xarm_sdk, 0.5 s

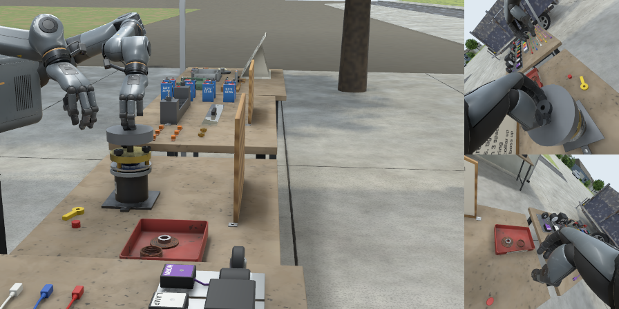R 604 -264 292, 1 1 -100, 93 -37 1, 33, tips 17 22 123, 26 71 124, 6 71 124, -13 40 67. L 552 3 227, 1 0 -100, -46 89 0, 27, tips 16 -24 123, 25 -68 125, 6 -68 124, -14 -43 56. Base. Camera 1490 -1343 591, -40 87 -27, 91 42 1
right.set_servo_cartesian([604.4, -264.4, 292.0, 179.7, -0.5, 68.4])
right.set_gripper_position(294)
right.move_thumb(16.5, 21.7, 123.3)
right.move_index(25.7, 71.3, 124.5)
right.move_middle(5.6, 71.4, 124.5)
right.move_ring(-13.1, 40.0, 66.5)
left.set_servo_cartesian([552.4, 3.4, 227.4, -179.8, 0.4, -152.6])
left.set_gripper_position(239)
left.move_thumb(16.1, -24.3, 123.4)
left.move_index(25.4, -67.9, 124.6)
left.move_middle(5.6, -67.7, 124.3)
left.move_ring(-13.6, -43.3, 56.1)
base.move(0.0, 0.0, 0.0)

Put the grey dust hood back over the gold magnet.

right.set_servo_cartesian([603.9, -264.2, 292.3, 179.7, -0.5, 68.4])
right.set_gripper_position(292)
right.move_thumb(16.6, 21.7, 123.3)
right.move_index(25.9, 71.2, 124.4)
right.move_middle(5.6, 71.4, 125.0)
right.move_ring(-13.1, 40.1, 66.6)
left.set_servo_cartesian([551.7, 2.9, 218.5, -179.8, 0.4, -152.6])
left.set_gripper_position(111)
left.move_thumb(18.5, -47.9, 116.7)
left.move_index(24.6, -56.8, 121.6)
left.move_middle(5.6, -57.6, 120.7)
left.move_ring(-13.4, -43.4, 56.1)
base.move(-0.2, 0.0, 0.0)
